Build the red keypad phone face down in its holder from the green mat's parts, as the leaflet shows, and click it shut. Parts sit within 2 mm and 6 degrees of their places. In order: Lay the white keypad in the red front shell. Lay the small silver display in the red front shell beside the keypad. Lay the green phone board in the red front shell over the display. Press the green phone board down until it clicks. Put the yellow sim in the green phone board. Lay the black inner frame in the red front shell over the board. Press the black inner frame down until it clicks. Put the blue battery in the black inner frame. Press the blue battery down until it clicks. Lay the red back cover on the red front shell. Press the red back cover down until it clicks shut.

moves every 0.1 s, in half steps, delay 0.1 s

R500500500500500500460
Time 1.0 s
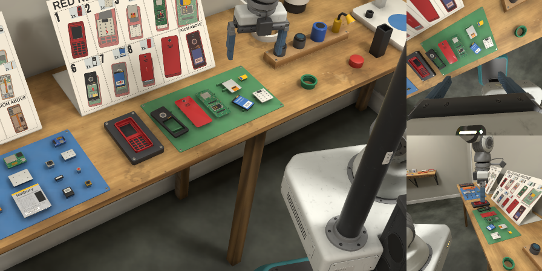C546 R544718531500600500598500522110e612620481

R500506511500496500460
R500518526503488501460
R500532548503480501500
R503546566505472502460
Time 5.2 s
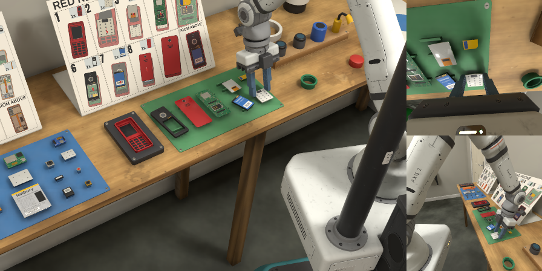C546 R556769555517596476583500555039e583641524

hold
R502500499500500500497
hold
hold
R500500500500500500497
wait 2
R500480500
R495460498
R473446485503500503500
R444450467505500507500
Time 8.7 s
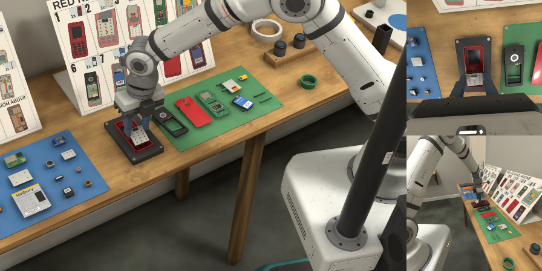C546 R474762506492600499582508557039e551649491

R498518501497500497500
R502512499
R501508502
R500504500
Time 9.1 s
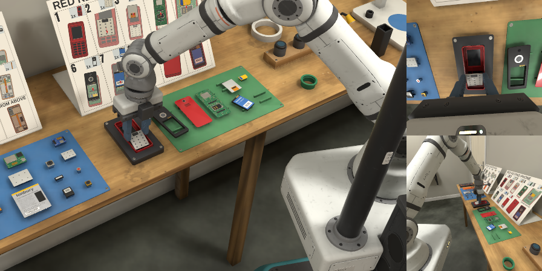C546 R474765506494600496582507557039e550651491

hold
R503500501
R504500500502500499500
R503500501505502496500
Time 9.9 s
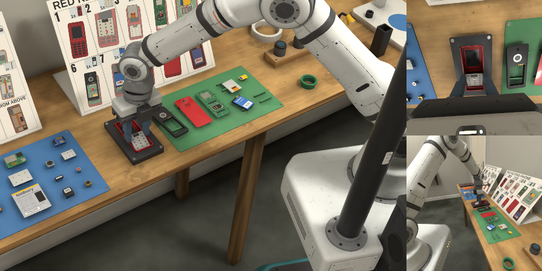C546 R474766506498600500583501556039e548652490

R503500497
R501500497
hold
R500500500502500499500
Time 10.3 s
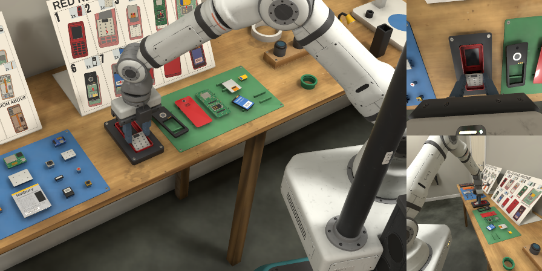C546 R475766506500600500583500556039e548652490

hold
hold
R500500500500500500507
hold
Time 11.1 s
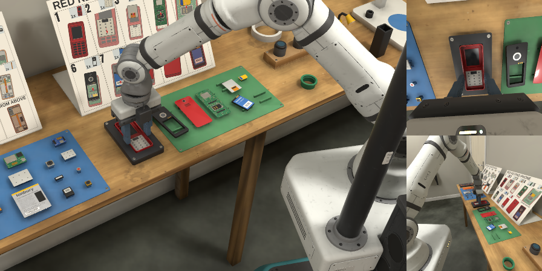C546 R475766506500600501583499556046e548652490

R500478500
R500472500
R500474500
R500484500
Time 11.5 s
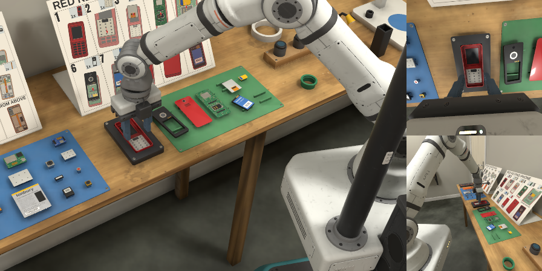C546 R475761506500600501583499556046e550650489

hold
hold
hold
R517500517497500499497
R538500536495500498500
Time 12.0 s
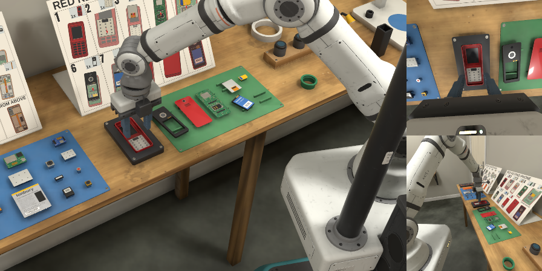C546 R475761506500600501583499556046e551650490

R563500561491498495500
R576500573491498493500
R586500580491498493500
R586500582489498494500
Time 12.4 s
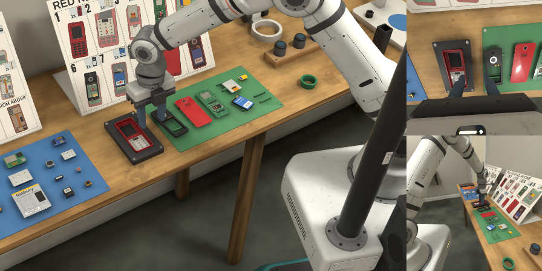C546 R488761519503600495583500556043e557646498

R586500582488496492500
R586502580490496491500
R586502580490498491500
R586500580491498493500
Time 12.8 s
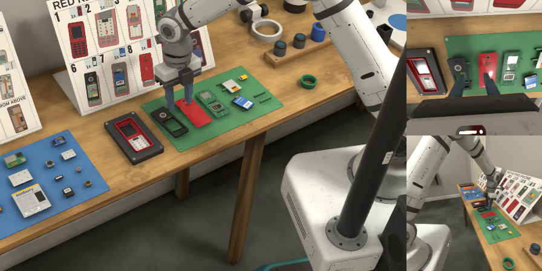C546 R505761535509599488581500558043e564644508

R585500582491498493500
R585500582491496493500
R585500582490496491500
R583502579490498491500
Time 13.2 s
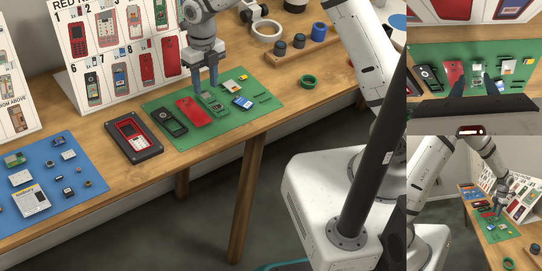C546 R522761552513597481580501560043e570645519

R566506564493498494500
R546510544496498495500
R523508521
R509504507499500498500
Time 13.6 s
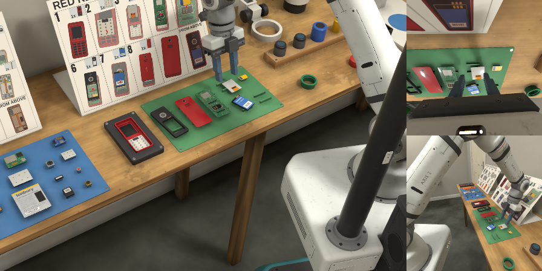C546 R534763564518596477579500561043e573647526

hold
hold
hold
R499514498
R499528498
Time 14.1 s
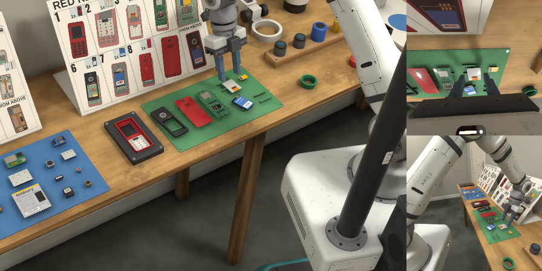C546 R535763564518596476579500561043e573648526

R499532498
R500524500
hold
hold
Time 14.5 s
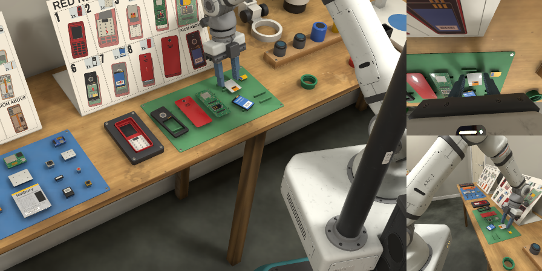C546 R535769564518595476579500561043e571650528

hold
R499500498500498500497
hold
R500500500500500500500
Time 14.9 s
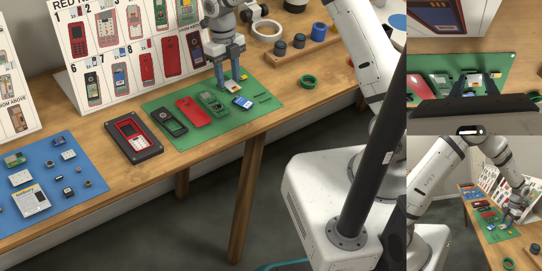C546 R535769564518595477579500562040e571650527

R500498500500500500497
hold
R500500500500500500497
hold
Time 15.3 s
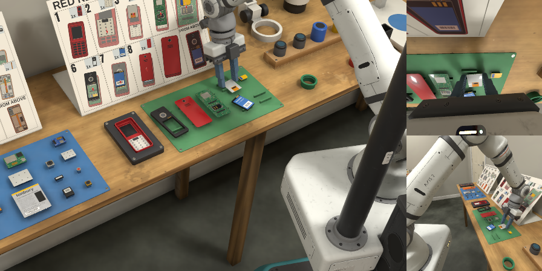C546 R534769564518595477579500562035e571650527

R502500499500500500497
hold
R500500500500500500497
hold
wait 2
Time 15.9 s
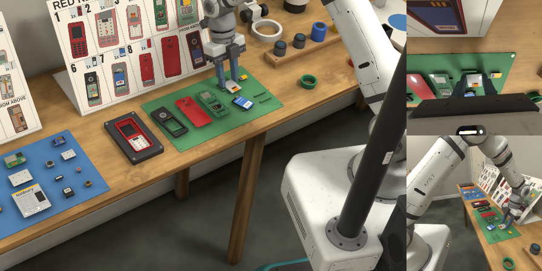C546 R535769564518595476579500561035e571650528

R500480500
R495460498
R474446483503500503500
R447450463505502507500
R423468447507502508500
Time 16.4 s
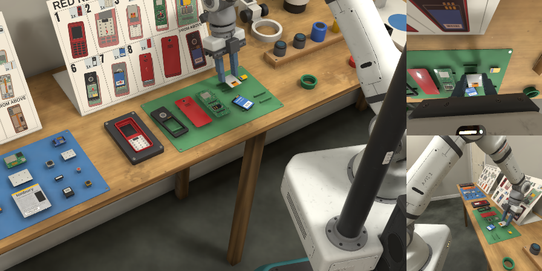C546 R531761562517596478579500561035e572646522

R412488441507502508500
R404500437508502510500
R404502437508502510500
R406500436508502510500
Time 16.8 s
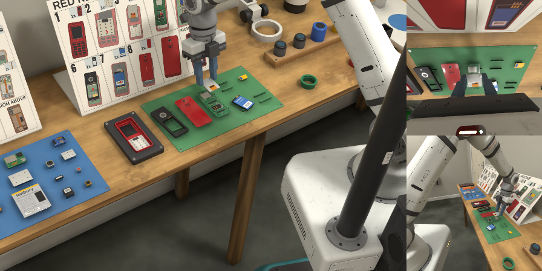C546 R513758550511598483580502560035e566645514

R403502435508504510500
R403500435509504512500
R404500437509502512500
R404500437506502510500
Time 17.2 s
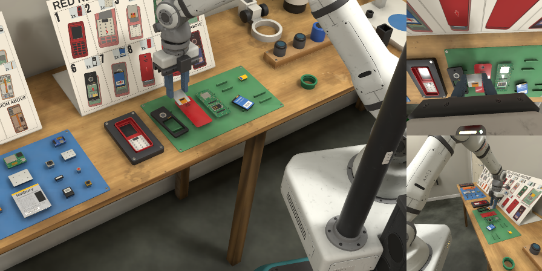C546 R494758536504599489581503559035e558648506

R404502437506502510500
R406502436508502510500
R411502439508502510500
R427508452506502509500
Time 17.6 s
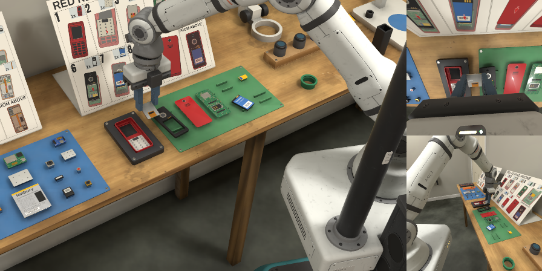C546 R475759523498600494581505558035e550653499

R451514468505502507500
R477512486
R493504494501500502500
R500500500
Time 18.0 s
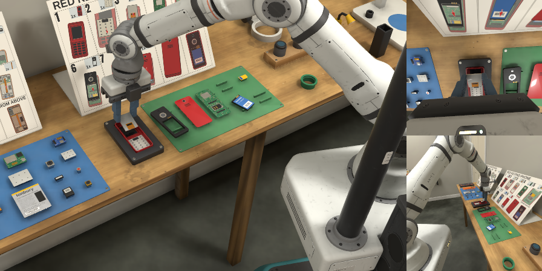C546 R466761518494600497582507557035e547656497

hold
hold
R503508501501500502500
R503518503
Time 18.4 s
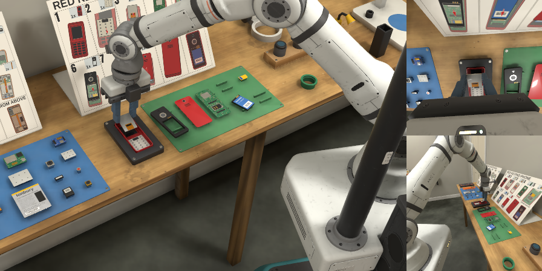C546 R466761518493600497582507557035e547655497

R503520501503500501500
R498516501
R499512498
R500508500
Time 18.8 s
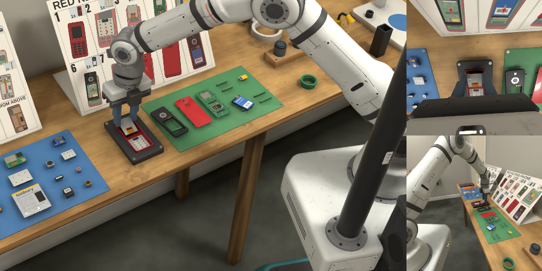C546 R466765518493600498582507557035e546657497

R502504499
R503500501
R503500501
R503500501
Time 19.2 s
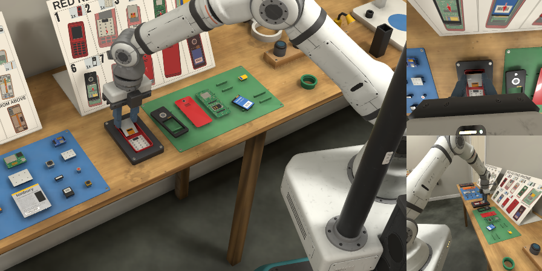C546 R467765518493600498582507557035e546657497

R502502499502502495500
R502502499505504491500
R502502499507504491500
R502500499504502494500
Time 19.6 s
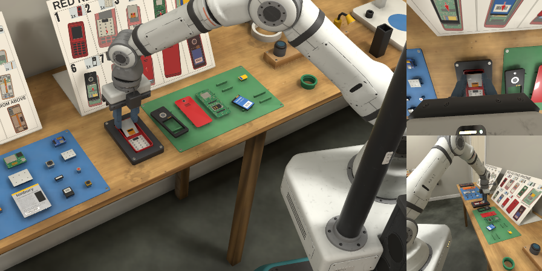C546 R467766518497600501583502556035e545658496

R501498497
R501500497
R501500497502500499500
hold
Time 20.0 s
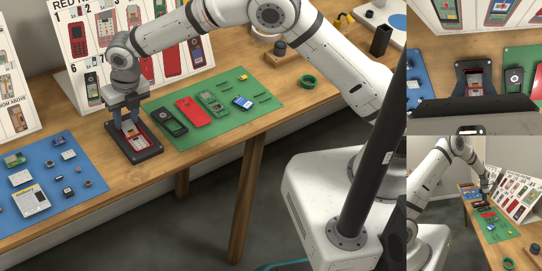C546 R467766517499600502583500556035e544658495

hold
R499500498498500501507
hold
hold
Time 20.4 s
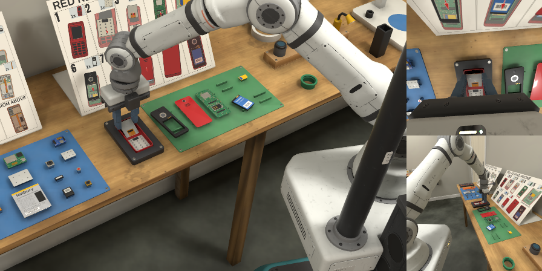C546 R467766517498600502583500556042e544658495

hold
R501498502
R501490502
R500478500
R500472500
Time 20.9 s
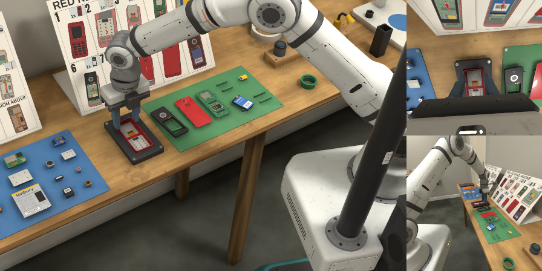C546 R467764517498600502583500556042e545657495

R500474500
R500486500
R500494500
hold
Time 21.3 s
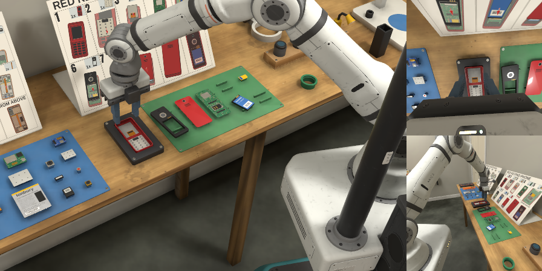C546 R467761517498600502583500556042e546656495

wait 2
R517500510499500498511
R539500521
R563500535497500497500
R580500543494500496500
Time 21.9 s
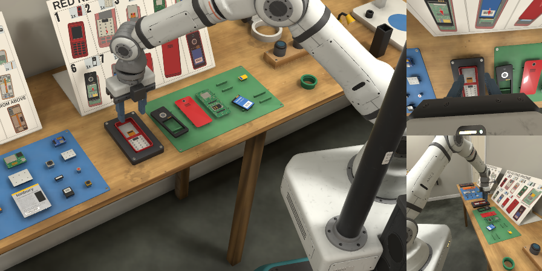C546 R474761521500600501583500556053e549653497

R589500551494500496500
R592500552494502496500
R593500549494502496500
R593500549493500494500
